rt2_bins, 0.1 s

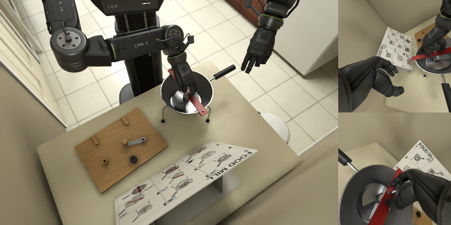R 390 168 168, 0 1 -100, 92 39 0, 33, tips 13 17 104, 20 62 105, 6 63 105, -8 33 55, -18 32 50. L 415 347 306, 0 0 -100, -85 53 0, 36, tips 12 -15 105, 20 -64 105, 5 -64 106, -8 -34 56, -18 -33 50. Base. Camera 849 50 857, -47 5 -88, 13 99 -1

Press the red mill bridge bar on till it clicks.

0 128 128 126 128 128 128 150 128 128 128 128 128 128 128 128 128 128 128 128 128 128 128 128 128 128 128 128 128 140 128 128 128 128 128 128 128 128 128 128 128 128 128 128 128 128 128 128
